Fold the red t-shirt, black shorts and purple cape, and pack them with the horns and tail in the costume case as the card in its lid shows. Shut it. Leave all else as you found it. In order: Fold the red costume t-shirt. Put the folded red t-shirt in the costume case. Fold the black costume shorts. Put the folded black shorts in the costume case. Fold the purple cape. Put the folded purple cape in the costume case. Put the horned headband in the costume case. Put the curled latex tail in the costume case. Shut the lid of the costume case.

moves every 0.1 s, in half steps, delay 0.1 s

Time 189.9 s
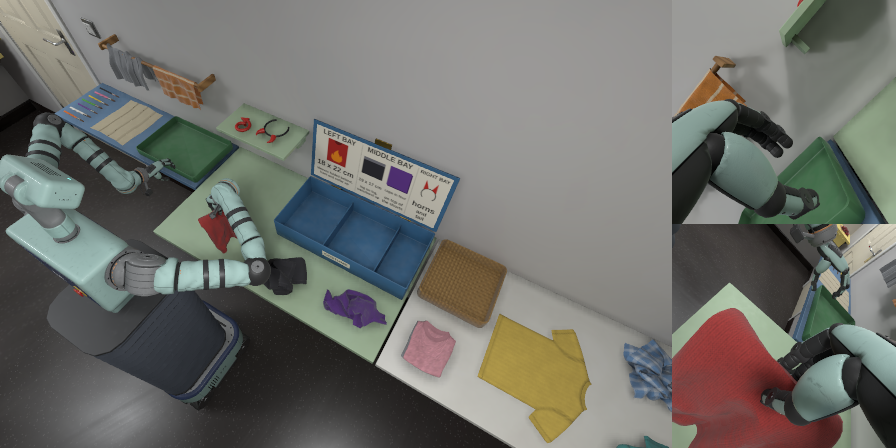C556 R396780452502600499426502567005t515532603i519551606m503549605e443755375 L328796515526586543455550426043t513489604i518433605m504432605e256719499

R516474497504514504500
R508486497502508500500
hold
hold
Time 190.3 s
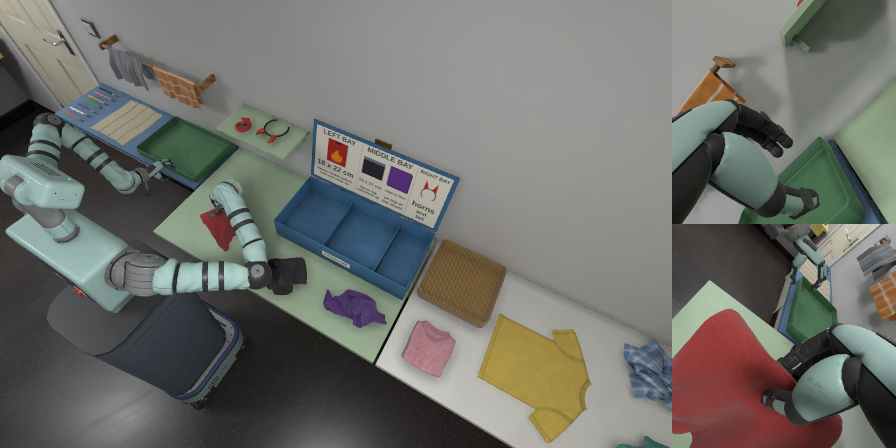C556 R398777452500600500430500572005t514532603i520551606m503549605e444753373 L328796514526586543455550426043t513489604i518433605m504432605e256719499

hold
hold
hold
hold
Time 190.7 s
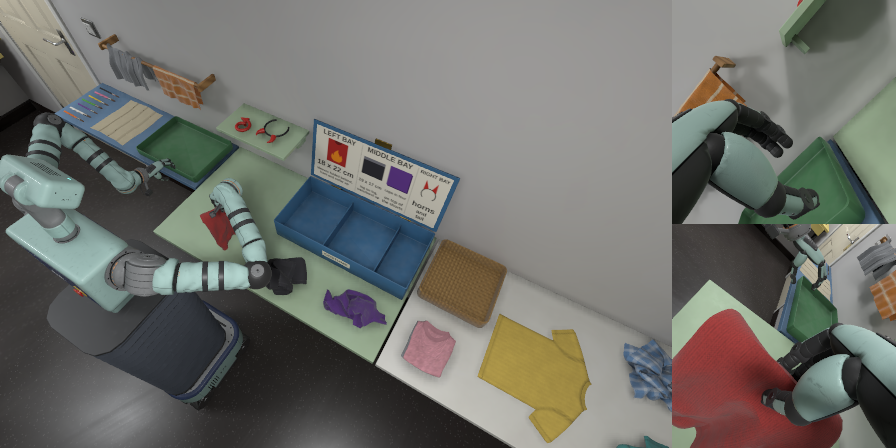C556 R398777452500600500430500572005t514532603i520551606m503549605e444753373 L328796515526586543455550426043t513489604i518433605m504432605e256719499

hold
hold
hold
hold
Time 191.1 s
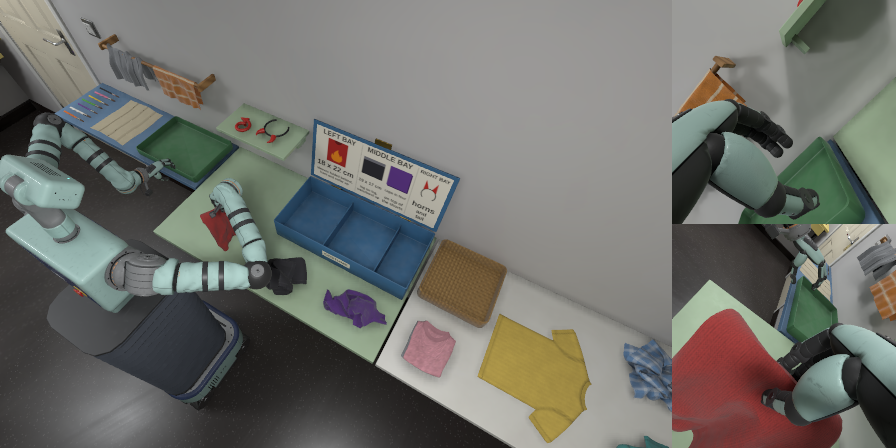C556 R398777452500600500430500572005t514532603i520551606m503549605e444753373 L328796515526586543455550426043t513489604i518433605m504432605e256719499

hold
hold
hold
hold
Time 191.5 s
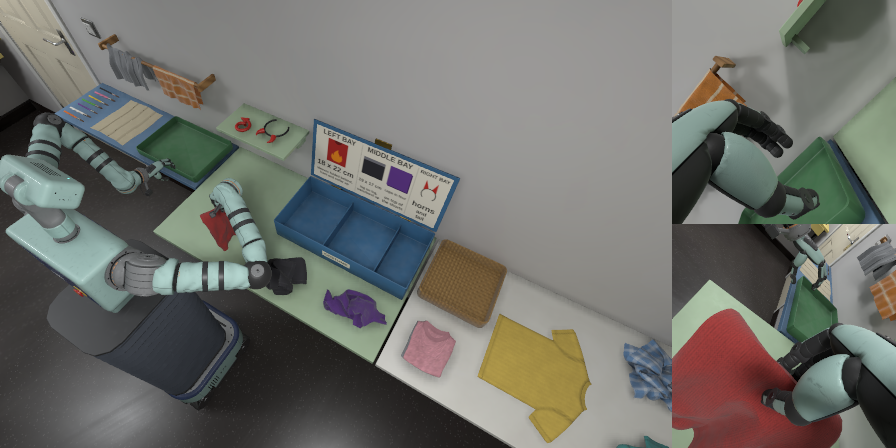C556 R398777452500600500430500572005t514532603i520551606m503549605e444753373 L328796515526586543455550426043t513489604i518433605m504432605e256719499

hold
hold
hold
hold
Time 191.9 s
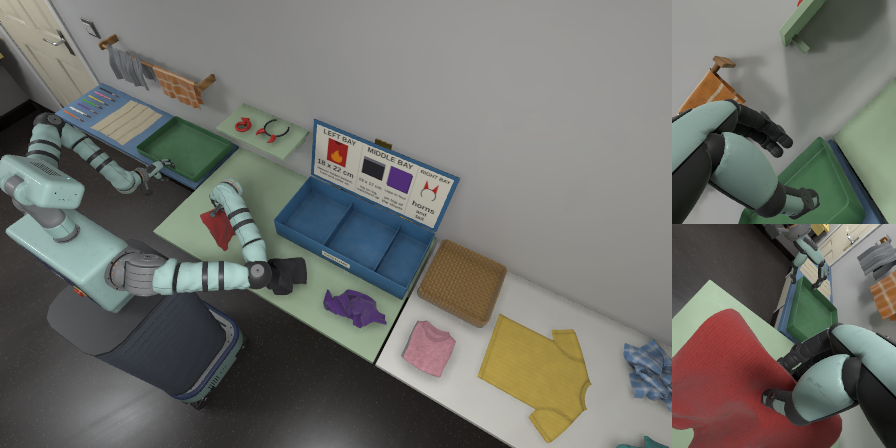C556 R398777452500600500430500572005t514532603i520551606m503549605e444753373 L328796515526586543455550426043t513489604i518433605m504432605e256719499

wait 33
R504490500502506502500
R510486503504512504500
R516482505506518504500
R520476505508524505500
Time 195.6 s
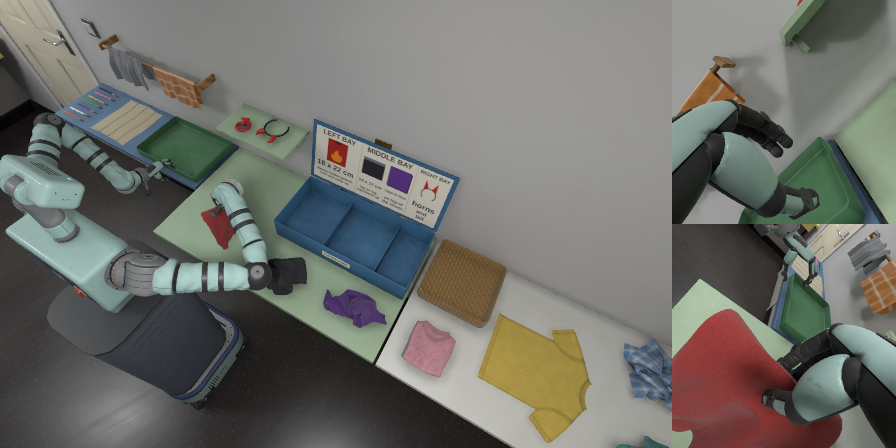C556 R400775453498600502435497576005t514532603i520551606m503549605e444752372 L328796515526586543455550426043t513489604i518433605m504432605e256719499

R522474506508526505500
R521476508508526507500
R521476508508526505500
R521478508508526505500
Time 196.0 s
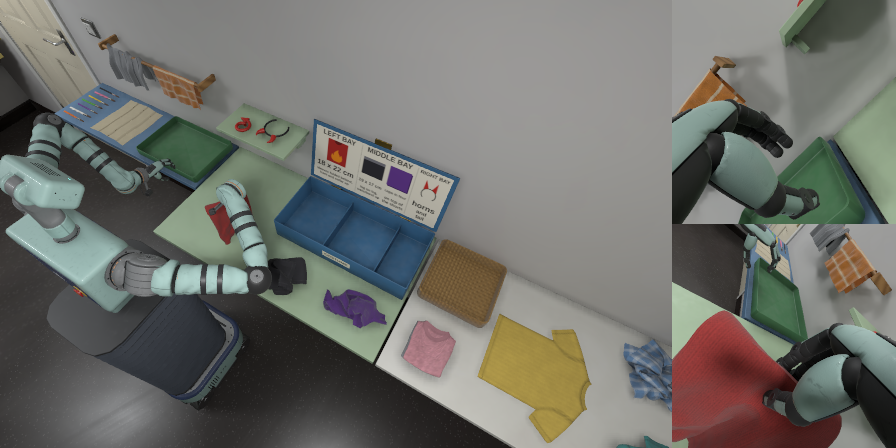C556 R405770455495600508452490587005t513533603i520551606m503550605e445750368 L328796514526586543455550426043t513489604i518433605m504432605e256719499

R521478508510524505500
R521478508510524503500
R521480510508526501500
R523482510508526501500
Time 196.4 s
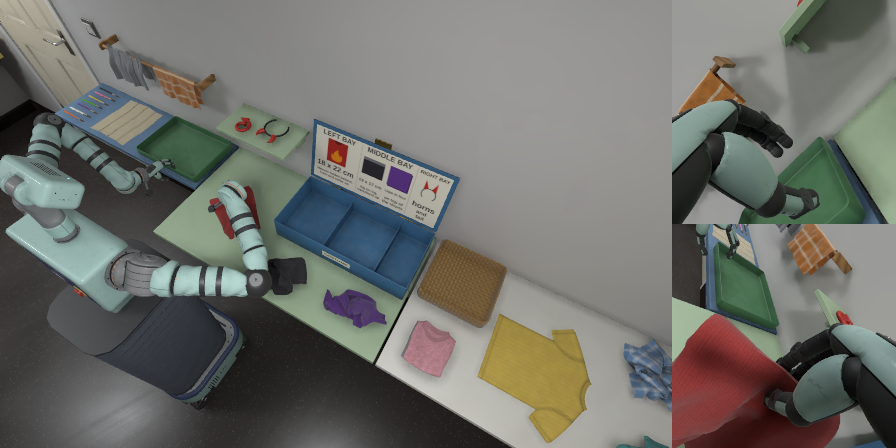C556 R411766458495599516472483594005t511533603i520551606m503550605e445748364 L328796514526586543455550426043t513489604i518433605m504432605e256719499

R523482510508526503500
R521484510508526503500
R521484510508526501500
R521484510508526499500e500506504
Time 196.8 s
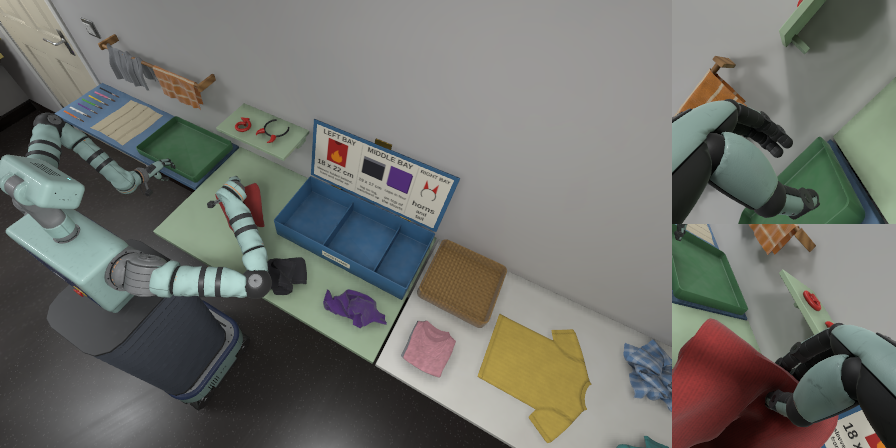C556 R416763460497598522489478597005t510533603i520550606m503551606e445747363 L328796515526586543455550426043t513489604i518433605m504432605e256719499

R521484510508526499500
R523486512508526499500
R523486512508528499500
R523486512508528499500
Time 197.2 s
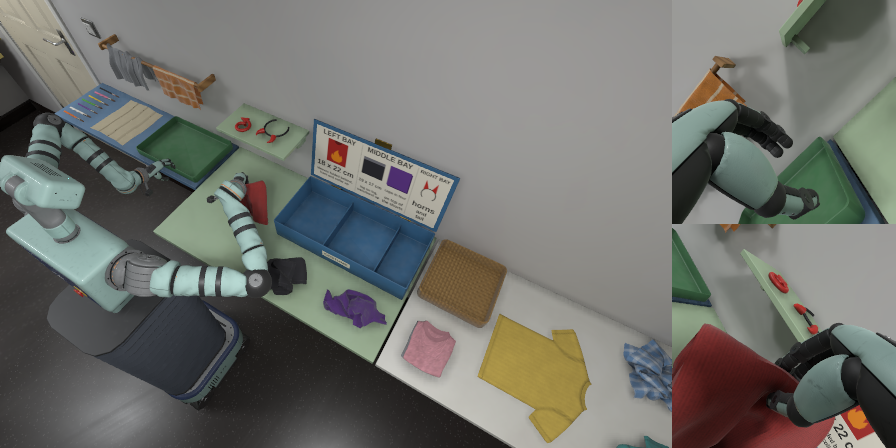C556 R421760464502596528509472596005t509533603i520550605m503552606e445747364 L328796514526586543455550426043t513489604i518433605m504432605e256719499

R523486512506526498500
R523486512506526498500
R523488512506526496500m501487494
R523490514506526496500t508528486
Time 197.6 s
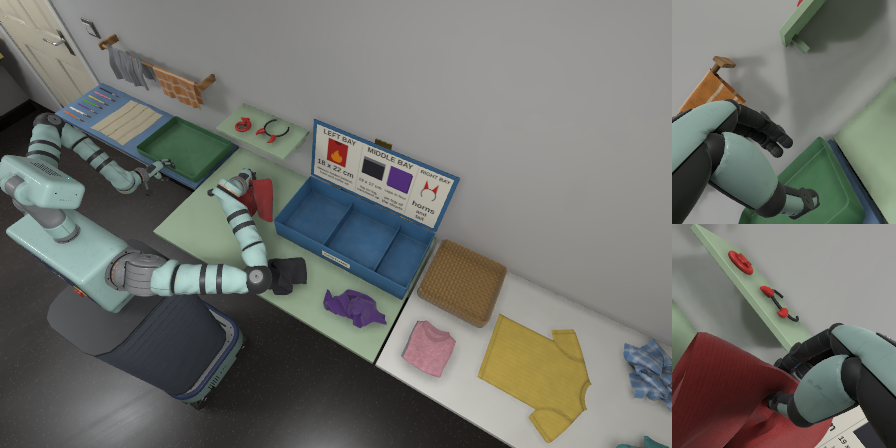C556 R428758467510594531530467590004t508533603i520549605m504552606e445747368 L328796515526586543455550426043t513489604i518433605m504432605e256719499

R523490514506526496500
R521490512506526496500
R517492509504522498500i497481491
R512492507502516498500
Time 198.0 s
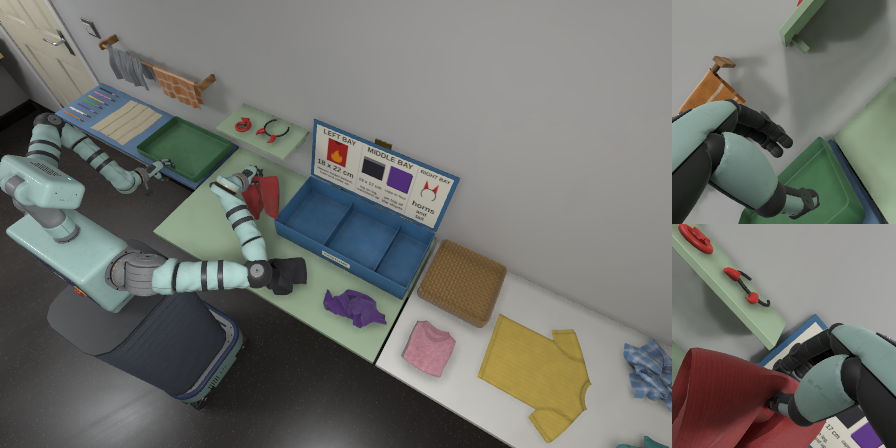C556 R433756470517593533544463582004t507533603i520547605m504552606e445748371 L328796515526586543455550426043t513489604i518433605m504432605e256719499

R506494502
hold
hold
Ri500482491
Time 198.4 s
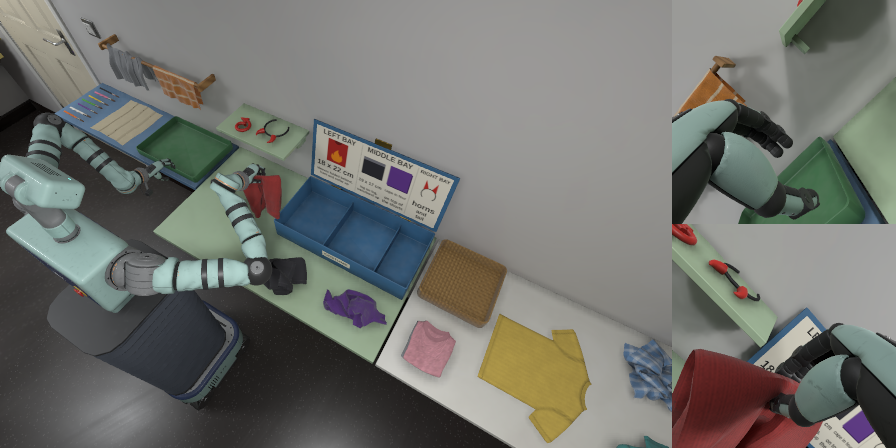C556 R434756471519593532548462579003t506533603i517547605m504551606e444748374 L328796515526586543455550426043t513489604i518433605m504432605e256719499

hold
hold
B500492500
B500478500
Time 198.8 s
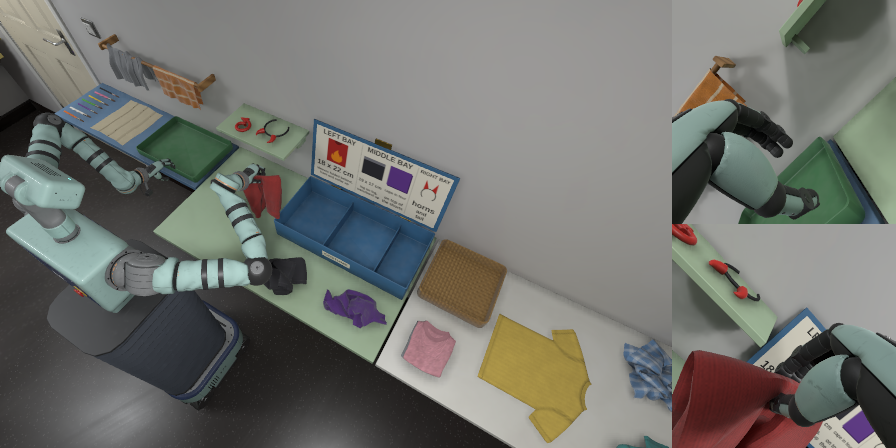C556 R434756471519593532548462579003t506533603i517547605m504551606e444748374 L328796515526586543455550426043t513489604i518433605m504432605e256719499

R506498494502500500500 B500463500
R517502487 B501453500
B501448500
B501450500
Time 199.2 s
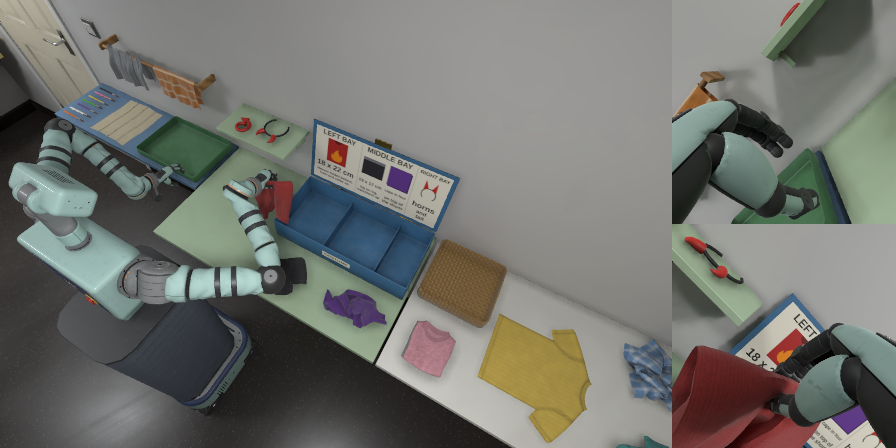C556 R449756462520592533548462579003t506533603i517547605m504551606e457749366 L343796506526586543455550426043t513489604i518433605m504432605e270719492

B500459500
B500472500
R477490508 B500488500
hold
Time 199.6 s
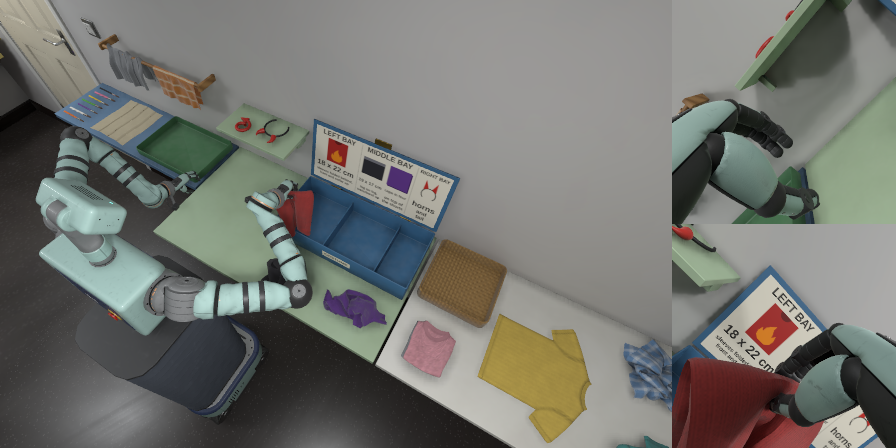C556 R465757453519592533548462579003t506533603i517547605m504551606e473749358 L358796497525586543455550426043t513489604i518433605m504432605e284719482

hold
hold
hold
hold
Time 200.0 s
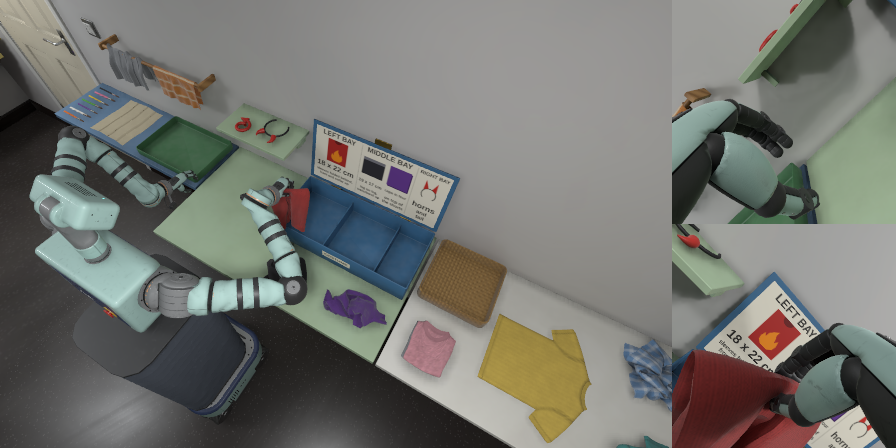C556 R462756455520592533548462579003t506533603i517547605m504551606e473749357 L356796498526586543456550426043t513489604i518433605m504432605e285719482

hold
hold
hold
hold
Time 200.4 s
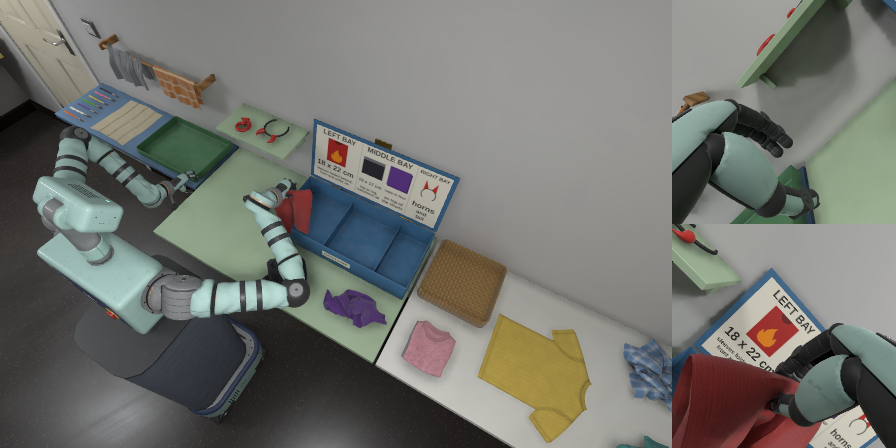C556 R463756454519592533548462579003t506533603i517547605m504551606e473749357 L357796498526586543455550426043t513489604i518433605m504432605e285719482

hold
hold
hold
hold
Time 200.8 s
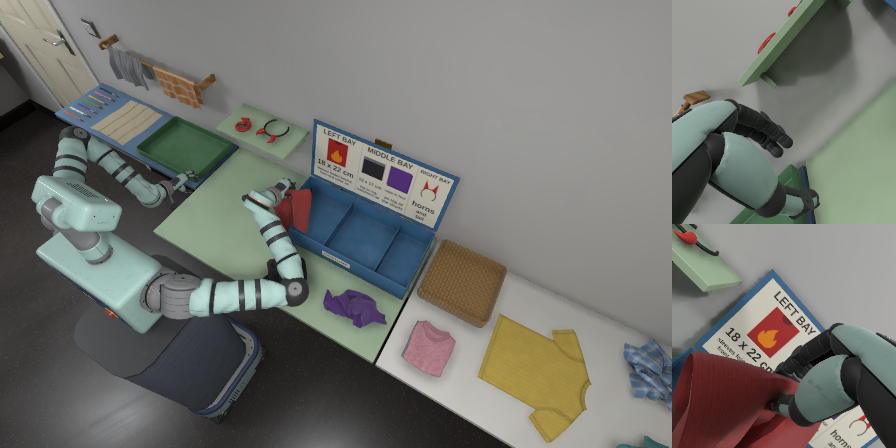C556 R463756454519592533548462579003t506533603i517547605m504551606e473749357 L357796498526586543455550426043t513489604i518433605m504432605e285719482

hold
hold
hold
hold
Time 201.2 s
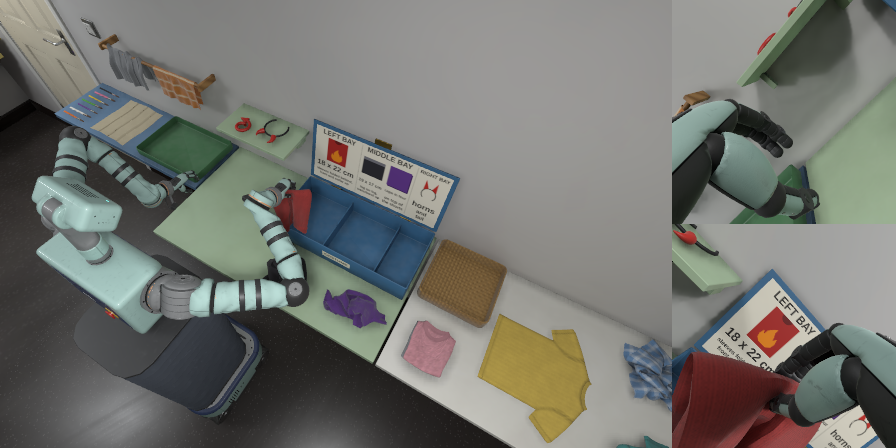C556 R463756454519592533548462579003t506533603i517547605m504551606e473749357 L357796498526586543455550426043t513489604i518433605m504432605e285719482

hold
hold
hold
hold
hold
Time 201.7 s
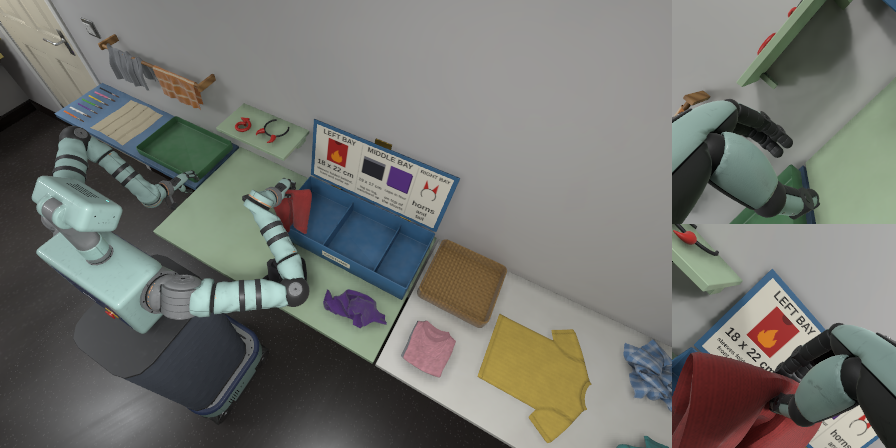C556 R463756454519592533548462579003t506533603i517547605m504551606e473749357 L357796498526586543455550426043t513489604i518433605m504432605e285719482

hold
Rt510529485
R500496502
R507496511502500498500
R514496521506500496500
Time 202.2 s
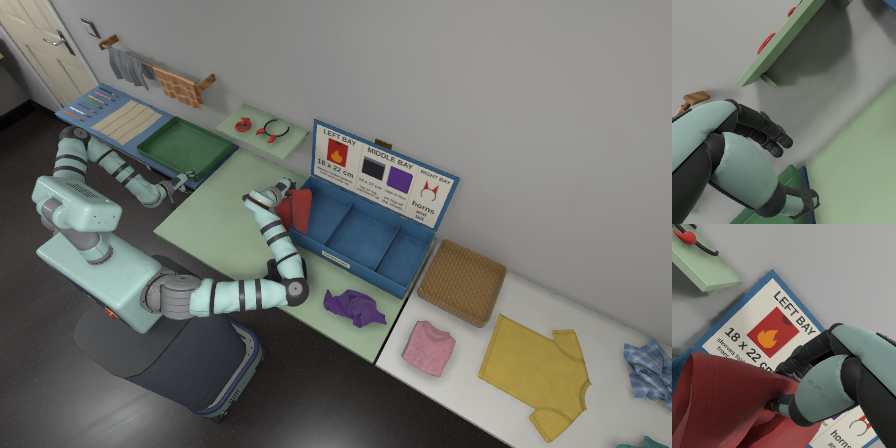C556 R463756455520592533548462579003t506533603i517547605m504551606e473749357 L357796498526586543455550426043t513489604i518433605m504432605e285719482

R520496532508500495500
R525498540509500493500
R527498542509500493500
R527496542509500493500
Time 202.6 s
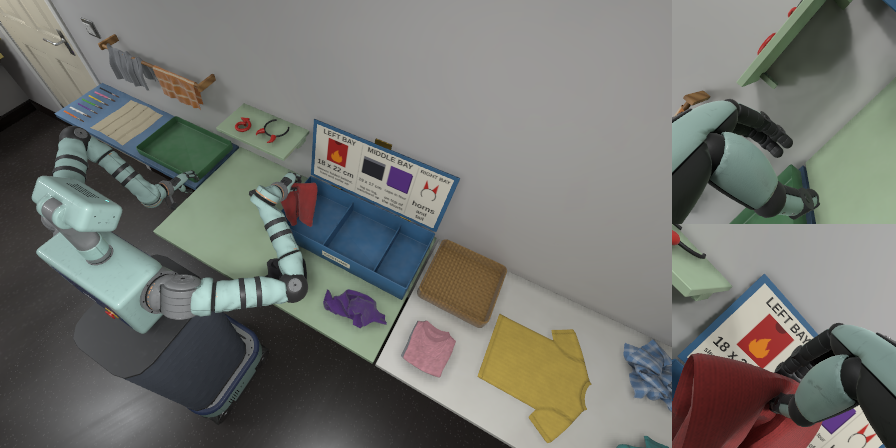C556 R470756464524589539546455576003t506533603i517547605m504551606e471752363 L357796498526586543455550426043t513489604i518433605m504432605e285719482

R527496542510500495500
R527498540510500495500
R527500540511500493500
R525502542511500493500
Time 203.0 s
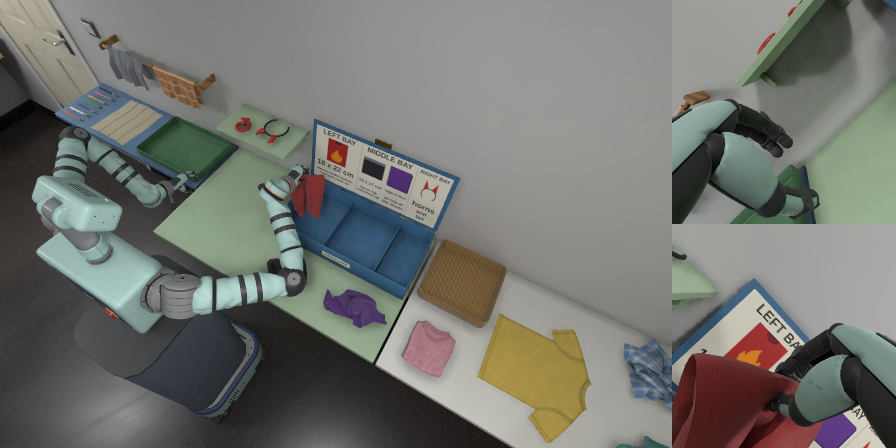C556 R475756473527586544544449574003t506533603i517547605m504551606e470753367 L357796498526586543455550426043t513489604i518433605m504432605e285719482

R525504542508500495500
R527506542508500495500
R527508540508500495500
R523508536508500495500
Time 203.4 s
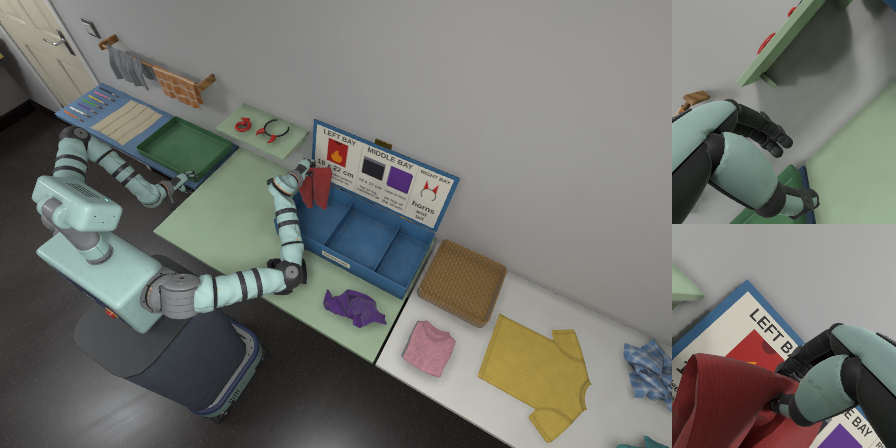C556 R482758483530582549542443570003t506533603i517547605m504551606e467755373 L357796498526586543455550426043t513489604i518433605m504432605e285719482

R518506527508500495500
R511504519
hold
hold
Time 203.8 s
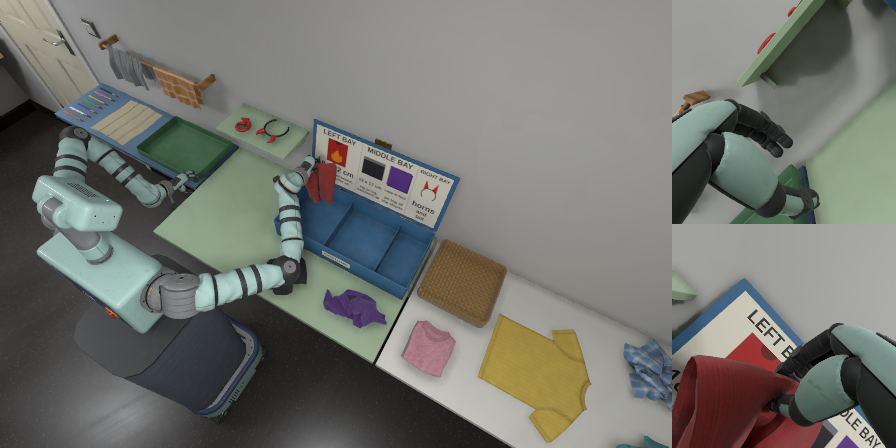C556 R485760490532579552541439568003t506533603i517547605m504551606e465757378 L357796498526586543455550426043t513489604i518433605m504432605e285719482

hold
hold
hold
hold
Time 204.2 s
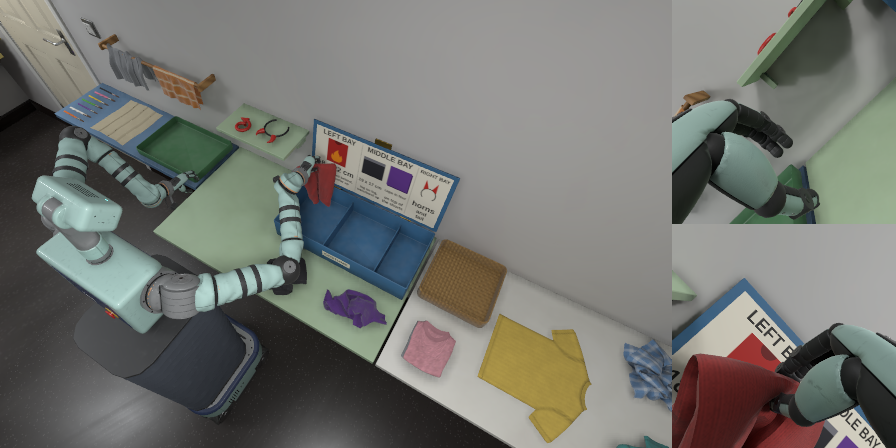C556 R485760489532579552541439568003t506533603i517547605m504551606e465757378 L357796498526586543455550426043t513489604i518433605m504432605e285719482

R500504498e496514506 L500504498e492518501
R500520500e491544509 L500520498e478546502
R500536500e489570513 L498536500e472570504
R498548500e487584515 L498546500500500500500e473580506
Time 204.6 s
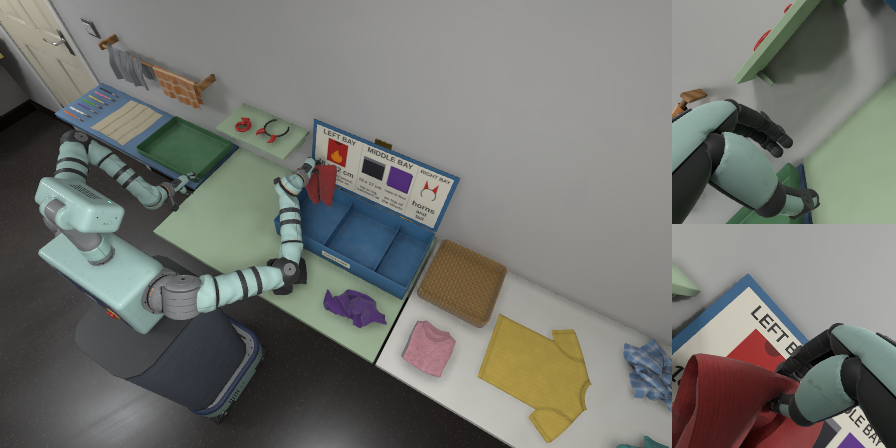C556 R486764490532579552541439568003t506533603i517547605m504551606e464761379 L357800498526587543455550426043t513489604i518433605m504432605e283723482

R498550500500500500500e487582513 L498550500e477580506
R500544498e489574513 L498546498500500500500e482574505
R500536498e493564514 L500536498e484564505
R498534496e495562514 L500534496e486560505
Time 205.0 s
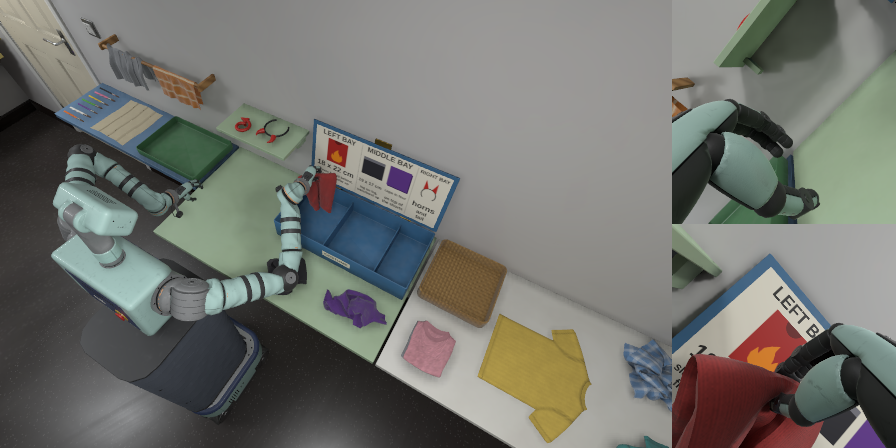C556 R486775490532579552541439568003t506533603i517547605m504551606e461779381 L357811498525587542455549425043t513489604i518433605m504432605e278741484

R498534496e493564514 L498536496e486562505
R498534498e491564515 L498536498e484564503
R498526498e491562517 L500528498e484562503
R498514496e492556521 L498516498e482554501
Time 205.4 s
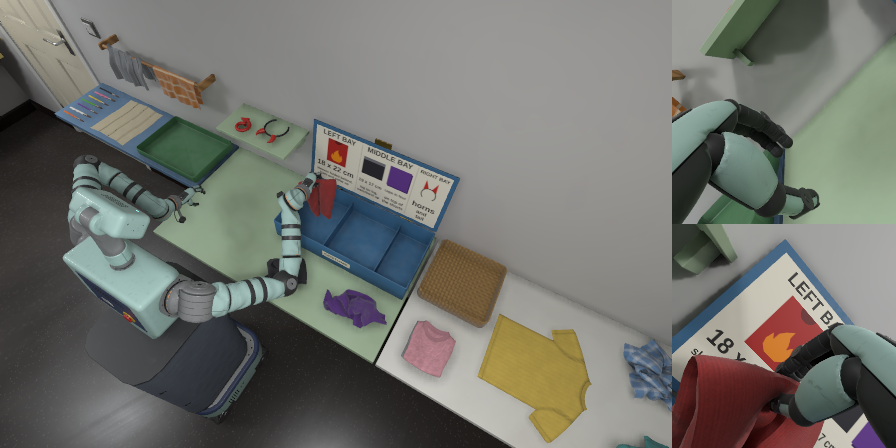C556 R486784490532579552541439568003t506533603i517547605m504551606e460793384 L357820498525587542455549425043t513489604i518433605m504432605e274755484

R496498496502500498500e491536517 L498502498502500498500e484536499
Le492514497
hold
hold
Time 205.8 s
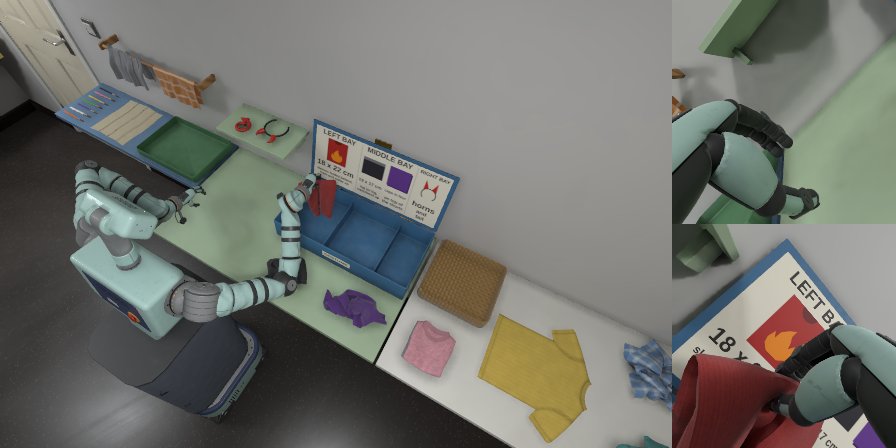C556 R485784490532579553540438567003t506533603i517547605m504551606e459801387 L356821498526586543456550426043t513489604i518433605m504432605e271762484

hold
hold
hold
R504500504
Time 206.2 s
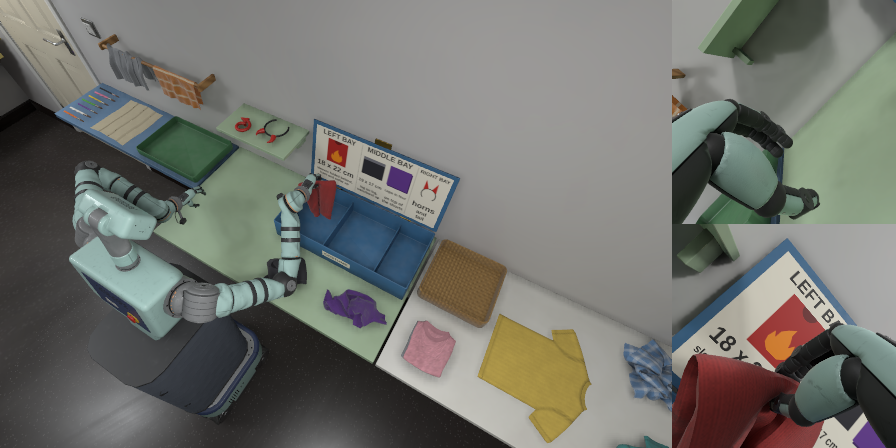C556 R485785490532579553540438567003t506533603i517547605m504551606e458801386 L356821498526586543456550426043t513489604i518433605m504432605e271763484

R509500511502500500500
R514500521
R520502530502500498500
R522504532504500498500
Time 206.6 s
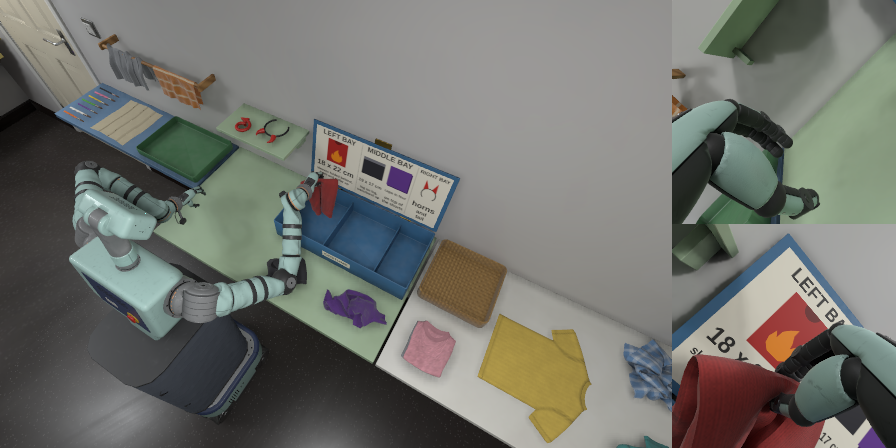C556 R488785494532578553540438567003t506533603i517547605m504551606e458800388 L356821498526586543456550426043t513489604i518433605m504432605e271763484

R522504530504500498500
R522504530504500498500
R520502530504500498500
R520502530504500498500
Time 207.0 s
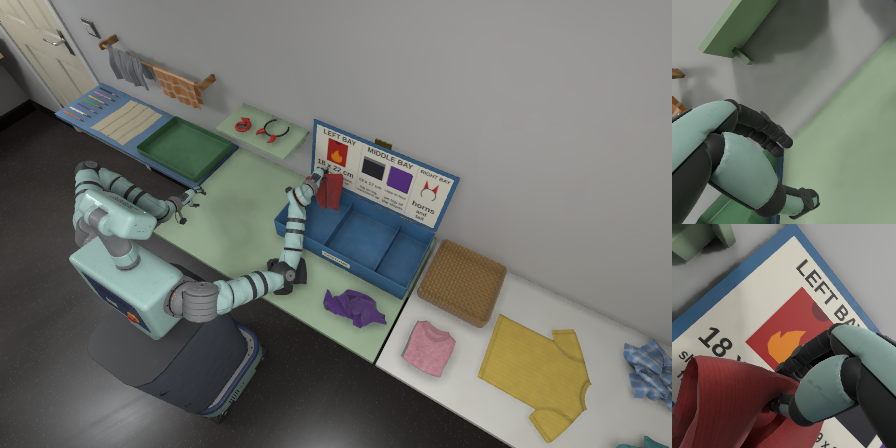C556 R493787501533577555540436565003t506533603i517547605m504551606e457796393 L357821498526586543456550426043t513489604i518433605m504432605e271763484

R520502530
R516500523502500498500
R511500515
R506498504502500498500
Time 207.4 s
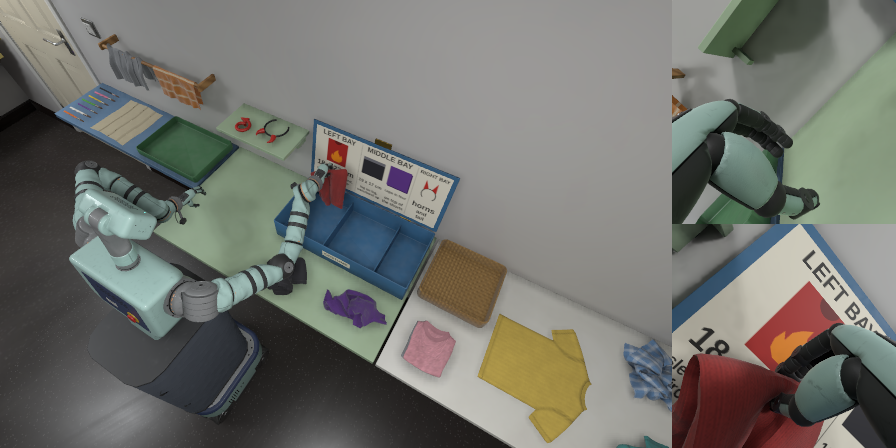C556 R498788508534575556539434564003t506533603i517547605m504551606e456790399 L356821498526586543456550426043t513489604i518433605m504432605e271763484

R500496498
hold
hold
hold
